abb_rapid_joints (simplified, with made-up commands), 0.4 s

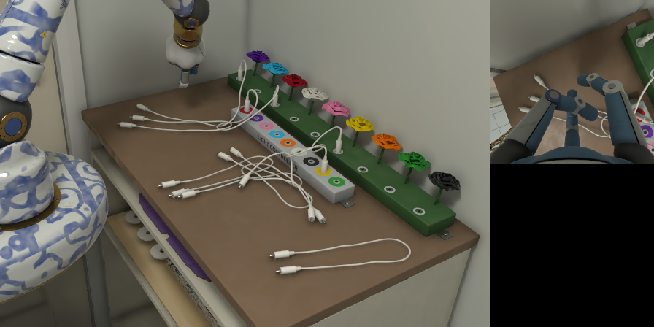R joints -18 31 2 106 55 32 28, 528 287 950, 17 54 -82, 63 -71 -33, 26, tips 0 28 103, 15 9 146, -15 9 146. Torso joints 540. Base. Camera -67 -922 1585, 45 70 -55, 85 -52 4
MoveAbsJ [-18.3,31.0,1.6,106.3,54.9,32.5,28.2], v10, fine, tool0;
g_MoveTo 26.5;
Set_thumb [0.0,28.1,102.7];
Set_index [15.4,8.6,146.2];
Set_middle [-15.5,9.0,146.4];
Set_torso [540.2];
Set_base [0.0,0.0,0.0];

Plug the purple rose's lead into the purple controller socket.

MoveAbsJ [-11.9,38.9,3.4,107.8,63.5,48.6,41.7], v200, fine, tool0;
g_MoveTo 26.3;
Set_thumb [0.0,28.2,102.7];
Set_index [15.6,8.2,145.5];
Set_middle [-15.4,9.0,146.4];
Set_base [-0.1,0.1,0.0];
